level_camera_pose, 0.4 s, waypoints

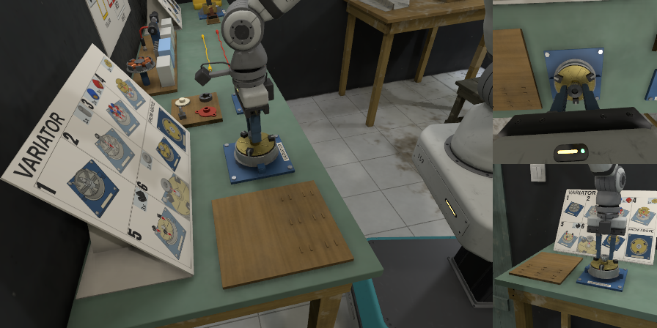R -17 381 543, 1 100 -1, -22 1 98, 29. Camera 451, -6 66 75, 100 9 0
R496595386501600499478501598029

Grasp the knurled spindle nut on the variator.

R496595386501600500482501598044
